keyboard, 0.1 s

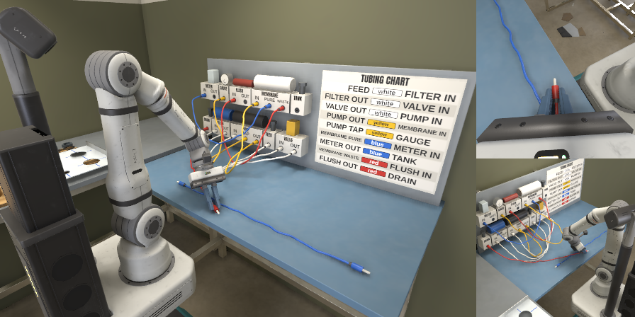R -89 515 796, 26 80 -54, -90 1 -43, 13. Camera 531, -1 40 92, 100 2 0

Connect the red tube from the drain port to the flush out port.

> a1 r5 w3 q1 x13
